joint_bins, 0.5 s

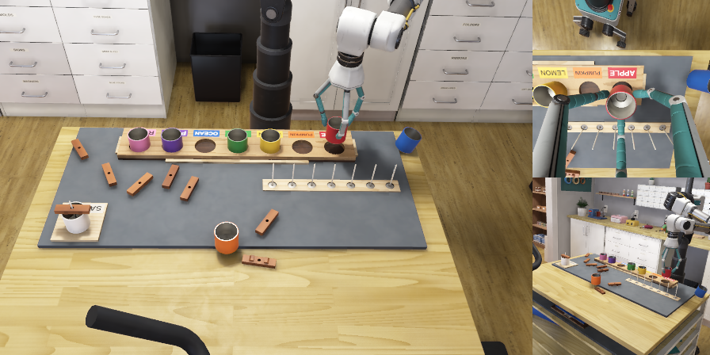R joints 70 -20 86 121 -72 -97 -85, 284 -444 964, 0 0 -100, 97 -24 0, 51, tips 0 -32 199, 28 16 199, -28 16 199. Torso joints 458. Base. Camera 334 -1473 1818, -15 67 -72, 97 26 3

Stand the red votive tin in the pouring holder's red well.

126 127 130 127 131 130 130 53 128 128 128 128 128 128 128 128 128 128 128 128 128
